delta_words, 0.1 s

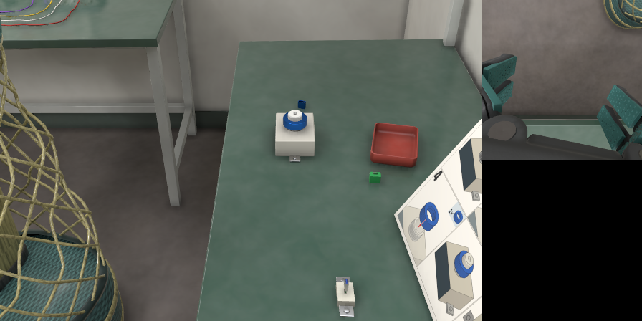R -406 540 492, 0 100 0, 35 0 94, 112. Base. Camera 764, -3 60 80, 100 4 0

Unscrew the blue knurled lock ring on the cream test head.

R near 1
